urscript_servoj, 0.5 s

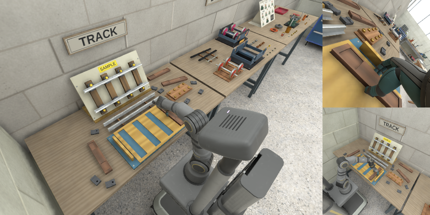R joints -19 13 -31 112 -37 56 100, 432 -159 31, 0 0 -100, 1 -100 0, 41, tips 13 12 104, 17 65 105, 3 65 105. Torso joints 419. Base. Camera -77 473 969, 46 -49 -74, -69 -72 4
servoj([-0.3395, 0.2232, -0.5343, 1.9524, -0.6426, 0.9730, 1.7507])
rq_move(125)
set_thumb([0.013, 0.012, 0.104])
set_index([0.017, 0.065, 0.105])
set_middle([0.003, 0.065, 0.105])
set_torso([0.419])
set_base([0.000, 0.000, 0.0000])

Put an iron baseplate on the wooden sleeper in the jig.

servoj([-0.3229, 0.1680, -0.5440, 1.8967, -0.6367, 1.0406, 1.6601])
rq_move(70)
set_thumb([0.013, 0.004, 0.105])
set_index([0.017, 0.074, 0.105])
set_middle([0.003, 0.075, 0.105])
set_base([0.000, 0.000, 0.0003])
